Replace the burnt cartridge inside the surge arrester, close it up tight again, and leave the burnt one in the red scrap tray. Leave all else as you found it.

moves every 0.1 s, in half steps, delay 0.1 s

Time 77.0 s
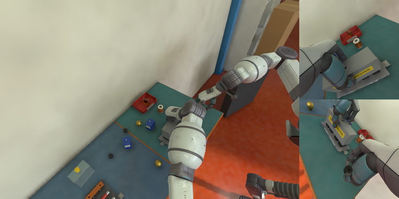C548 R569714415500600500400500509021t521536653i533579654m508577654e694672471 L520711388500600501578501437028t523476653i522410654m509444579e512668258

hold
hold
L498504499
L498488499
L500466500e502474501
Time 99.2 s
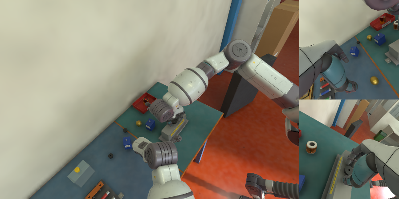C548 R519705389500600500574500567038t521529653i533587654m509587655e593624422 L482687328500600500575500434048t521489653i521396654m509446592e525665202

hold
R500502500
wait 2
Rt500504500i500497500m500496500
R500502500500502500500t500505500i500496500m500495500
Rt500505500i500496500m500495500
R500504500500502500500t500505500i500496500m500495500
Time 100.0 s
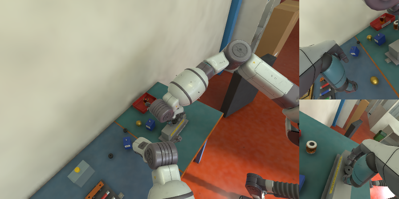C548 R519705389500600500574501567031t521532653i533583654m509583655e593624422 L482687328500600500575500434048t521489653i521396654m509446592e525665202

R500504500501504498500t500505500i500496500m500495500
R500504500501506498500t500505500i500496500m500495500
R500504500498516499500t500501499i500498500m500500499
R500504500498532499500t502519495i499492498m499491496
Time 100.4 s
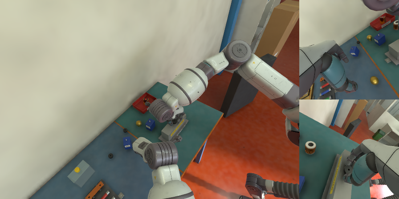C548 R519704388500600500577500564025t521534654i534580655m509580655e592624421 L482687328500600500575500434048t521489653i521396654m509446592e525665202

R499504502501556498500t504537486i498483494m499482492e490508493
R499504502501574498500t507550476i497477490m498476488
R502504501500578500500t509548477m499477489
R502502501498572499500t512547477i495477491m499477489
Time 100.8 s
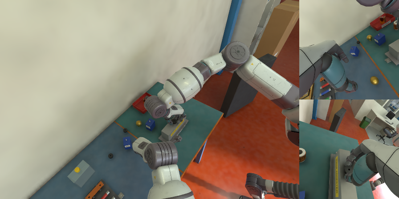C548 R519705389499600500596501528017t515539652i535577653m507577653e591627421 L482687328500600500575500434048t521489653i521396654m509446592e525665202

R503502500498562499500t516546478e504508511
R502500497498550499500t519546478m499475488
R502500494500530500500t523546478i495482493
Rt525547478
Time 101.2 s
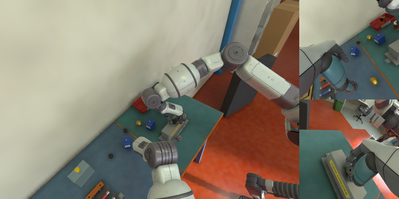C548 R519705389500600500599500489016t508540651i535574653m511578654e592628423 L482687329500600500575500434048t521489653i521396654m509446592e525665202

R498502499500504500500t524547477i496480492
hold
Rt519537486i496484494m494479491
R499500502t507513497i498495498m497493498
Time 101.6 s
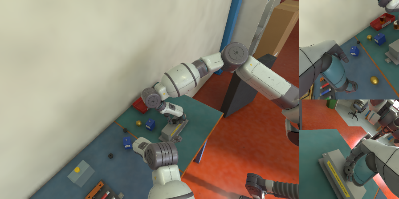C548 R520705388500600500599500487017t511539651i535575654m514577654e591628423 L482687328500600500575500434048t521489653i521396654m509446592e525665202

Rt500499500i499500500m501500500
R499500502i500501500m501500500
Rt501500500m501500500
Rt501500500i500501500m500500499
Rt501498500i500503500m500503500
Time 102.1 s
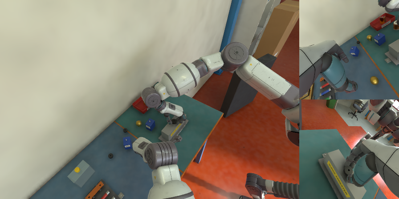C548 R520705389500600500599500486022t510537652i535578654m515580654e592628424 L482687328500600500575500434048t521489653i521396654m509446592e525665202

Rt505493500i499507500m499506499
R499496502t509489501i499512500m498510500
R500478500t509489501i500513500m496512500
R503456500500498500500t506490501i500512500m496511501
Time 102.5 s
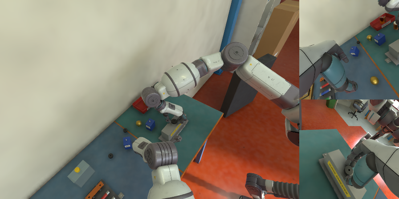C548 R519703389500600500599500486042t518527652i534589654m513590654e592628423 L482687328500600500575500434048t521489653i521396654m509446592e525665202

R516434499500486500500t503491501i500511501m497509501
R536422500500470500500t501490500i499510500m498509500e532452502
R561428499500450500500t501490500i500511500m499510500e549444512
R582444498500434500500t501489500i500511500m500511500e560448524
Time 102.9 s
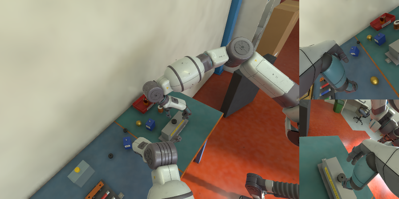C548 R526689389500600500600500507067t521515653i534603654m509602654e598619424 L482687328500600500575500434048t521489653i521396654m509446592e525664202

R584458499500432500500i500507500m500507500e563452523
R576464500501440498500i500502500m500503500e561452516
R556474500501456498500e545462510
R536482500501470498500e531474506
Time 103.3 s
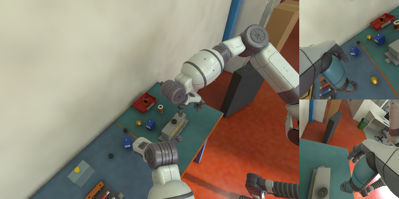C548 R542681388499600500588501547081t521508653i534609655m509609654e611609429 L482687328500600500575500434048t521489653i521396654m509446592e525665202

R516492499500484497500
hold
hold
hold
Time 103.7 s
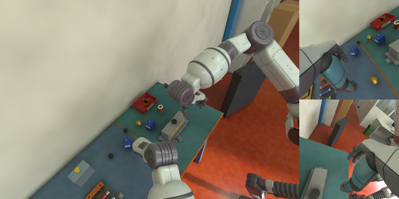C548 R544680388500600500584500554081t521508653i534609655m509609654e612608429 L482687328500600500575500434048t521489653i521396654m509446592e525664202

hold
hold
R502498501
hold
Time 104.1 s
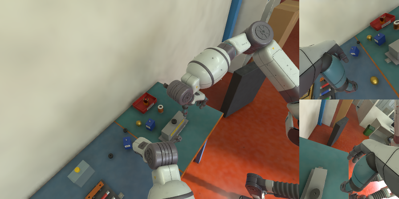C548 R544680388500600500585500553081t521508653i534609655m509609654e612608429 L482687328500600500575500434048t521489653i521396654m509446592e525664202

hold
hold
hold
hold
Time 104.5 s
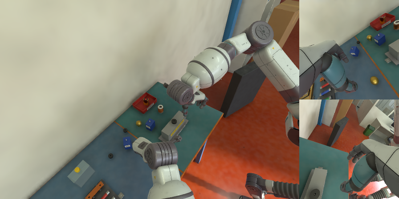C548 R544680389500600500585500553081t521508653i534609655m509609654e613608429 L482687328500600500575500434048t521489653i521396654m509446592e525664202

hold
hold
hold
hold
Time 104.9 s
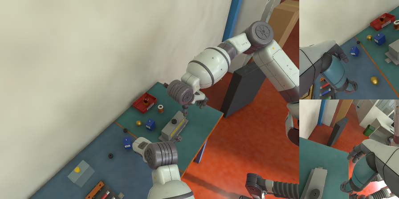C548 R544680389500600500585500553081t521508653i534609655m509609654e613608429 L482687328500600500575500434048t521489653i521396654m509446592e525664202

done
